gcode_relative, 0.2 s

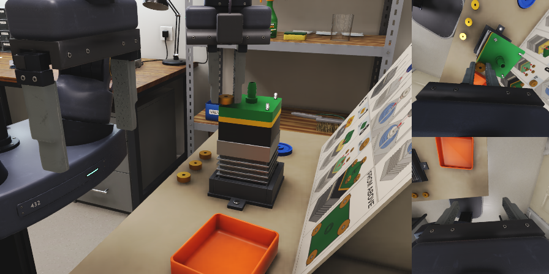R 452 -193 176, 0 0 -100, 10 -99 0, 96. L 483 41 165, 0 0 -100, 88 48 0, 22. Camera 691 -430 301, -42 83 -37, 89 46 0

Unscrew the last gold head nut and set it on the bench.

T1 G91 G1 X-0.1 Y-0.3 Z0.0
T2 G91 G1 X0.1 Y-0.6 Z-0.8 A0.0 B0.2 C0.3 S36.5
